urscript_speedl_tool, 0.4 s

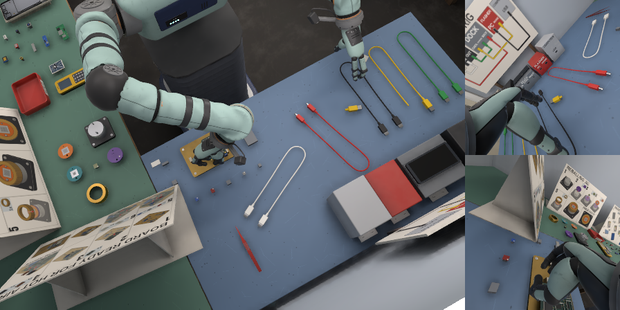R -154 959 260, 5 98 -21, -100 4 -5, 7, tips 15 26 91, 15 54 92, 5 37 62. L 222 896 517, 0 100 0, -47 -1 88, 81, tips 13 10 103, 18 -89 104, 3 -90 105. Base. Camera 1000, -9 95 28, 100 10 0

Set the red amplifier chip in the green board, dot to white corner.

speedl(in_tool([0.049, 0.011, 0.012, 0.34, -0.10, -1.56]), a=5) # right
rq_move(234) # right
set_thumb([0.000, 0.000, 0.000]) # right
set_index([0.000, 0.000, 0.000]) # right
set_middle([0.000, 0.000, 0.000]) # right
speedl(in_tool([0.000, 0.000, 0.000, 0.00, 0.00, 0.00]), a=5) # left
rq_move(0) # left
set_thumb([0.000, 0.000, 0.000]) # left
set_index([0.000, 0.000, 0.000]) # left
set_middle([0.000, 0.000, 0.000]) # left
set_base([0.000, 0.000, 0.000])
